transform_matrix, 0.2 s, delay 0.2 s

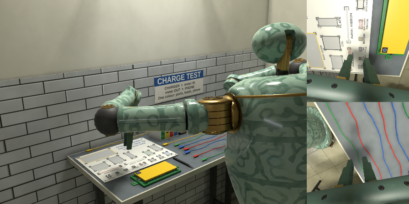R 537 -97 111, 0 0 -100, 99 13 0, 22. L 473 433 117, 7 9 -99, -99 -13 -8, 26. Base. Camera -660 646 604, 93 -27 -26, -29 -96 -3
right matrix: -0.131 0.991 0.000 0.537 0.991 0.131 0.002 -0.097 0.002 0.000 -1.000 0.111; gripper: 0.022
left matrix: 0.138 -0.988 0.068 0.473 -0.987 -0.131 0.091 0.433 -0.081 -0.080 -0.993 0.117; gripper: 0.026
base: 0.000 0.000 0.000

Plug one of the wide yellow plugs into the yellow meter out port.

right matrix: -0.131 0.991 -0.001 0.537 0.991 0.131 0.003 -0.098 0.003 0.000 -1.000 0.110
left matrix: 0.137 -0.988 0.068 0.473 -0.987 -0.131 0.092 0.432 -0.082 -0.079 -0.993 0.117
base: 0.029 -0.038 0.024
